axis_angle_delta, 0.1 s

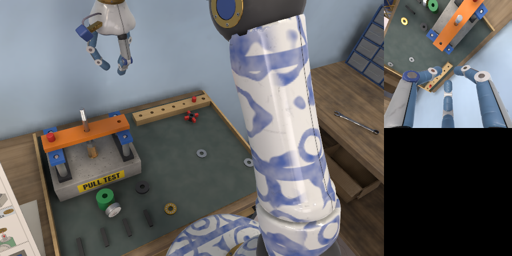R 573 98 1086, 0 2 -100, 98 18 0, 27, tips 0 -22 146, 19 11 147, -18 11 147. Base. Camera 42 229 1453, 56 -40 -73, -47 -88 11

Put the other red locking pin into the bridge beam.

position: 1.4 -5.1 -0.3; rotation: -1.00 0.00 0.00 0.5; gripper: 2.8; thumb: 0.0 0.0 0.0; index: 0.0 0.0 0.0; middle: -0.1 0.0 0.0
base: 0.0 0.0 0.0
